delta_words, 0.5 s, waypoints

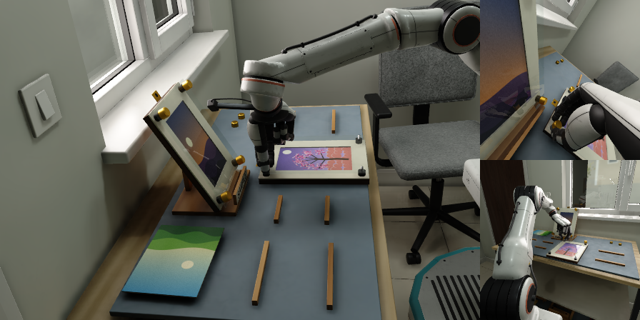R 5 564 1045, -1 100 -2, 9 2 100, 13, tips 20 49 177, 34 83 178, 9 83 178, -14 61 79, -31 59 72. Base. Camera 632, -5 47 88, 99 10 0

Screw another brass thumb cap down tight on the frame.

R right 0 cw 15 tipright 1 close 13t504513497i498493498m500493497r500500500l501500500 B500500500
